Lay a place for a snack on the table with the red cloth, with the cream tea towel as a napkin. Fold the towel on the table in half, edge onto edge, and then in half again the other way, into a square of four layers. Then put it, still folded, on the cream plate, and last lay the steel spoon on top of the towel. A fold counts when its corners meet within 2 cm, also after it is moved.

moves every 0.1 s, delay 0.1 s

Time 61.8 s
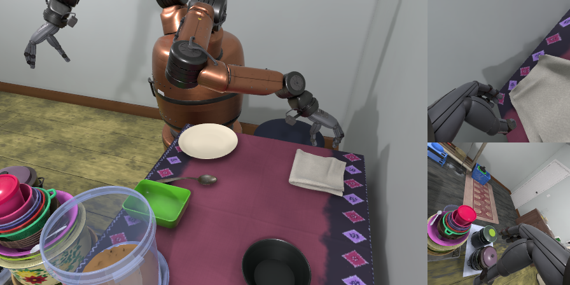C537 R373585473500600499410500457080t513490603i518589604m503590605r489590602e418503549 L582639431513599496406514530044t513489605i518433605m503432605r489432603e480574434

hold
L496508501
L493516502
L492518502
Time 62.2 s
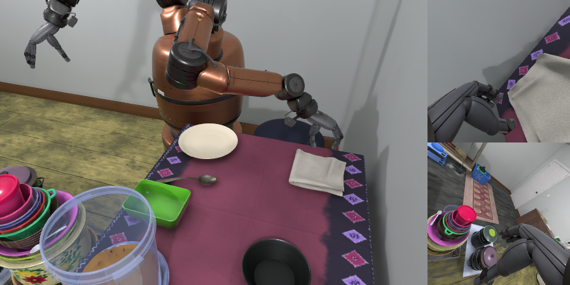C537 R373585473500600499410500457080t513490603i518589604m503590605r489590602e418503549 L581641431513599496406514530044t513489605i518433605m503432605r489432603e480575434

L494517502
L497514501
L499510500
L499505500
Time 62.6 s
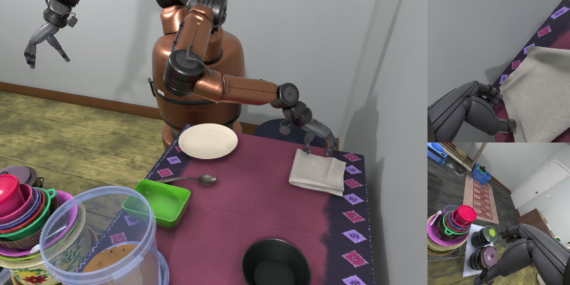C537 R372585473500600499410500457080t513490603i518589604m503590605r489590602e418503549 L579648432513599496406514530044t513489605i518433605m503432605r489432603e477581436

L499501501
L498500501
L496500501
L495500501
